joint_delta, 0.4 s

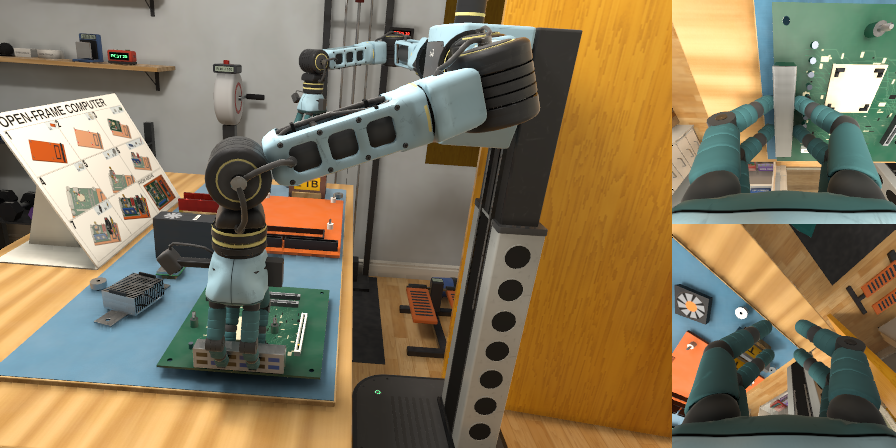R joints 115 77 -121 121 -89 82 -4, 396 -317 144, 0 0 -100, -70 -71 0, 23, tips 19 -20 131, 19 19 131, -19 19 131, -19 -19 131. L joints 77 84 -97 72 95 -71 77, 403 596 51, 0 0 -100, 0 -100 0, 17, tips 19 17 131, 19 -17 132, -19 -17 132, -19 18 131. Torso joints 748. Base. Camera 294 1067 396, 1 -94 -35, -100 -3 6

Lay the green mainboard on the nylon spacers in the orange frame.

R500501500500500500499501t500499500i500500500m500500500r500501500 L511509508512493483504483t500470482i500543470m500543469r500459472 B500500500
